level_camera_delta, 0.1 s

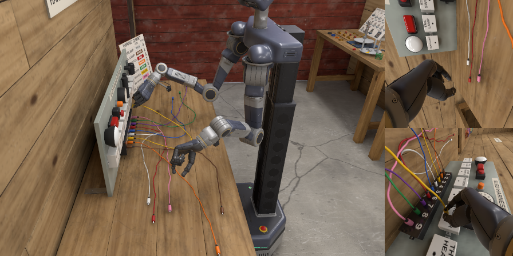R -307 757 1480, -74 67 -6, 8 0 -100, 3, tips 15 34 124, 16 58 125, 7 45 64, -10 43 57, -22 42 51. L -52 763 925, -29 64 -71, 93 0 -38, 12, tips 15 -27 125, 15 -66 125, 6 -44 75, -10 -40 66, -21 -40 59. Base. Camera 1733, 0 52 85, 100 0 0

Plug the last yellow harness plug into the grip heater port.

R498501500500500500497t501507498i501493498m500500500r499500500l500500500 L500500500500500500499t500500500i500500500m500500500r500500500l500500500 B500500500
